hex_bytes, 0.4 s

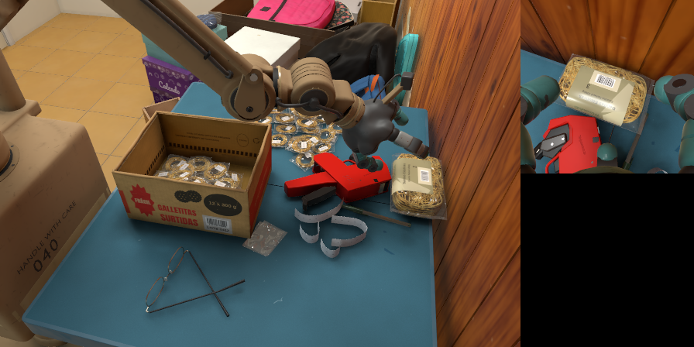R 246 480 592, 78 62 7, -23 39 -89, 90, tips 0 -55 120, 48 28 120, -48 28 120. Camera 630, -1 68 73, 100 2 0

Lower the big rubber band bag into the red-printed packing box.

6D18F69DA80080080051D800800800800800800800800800
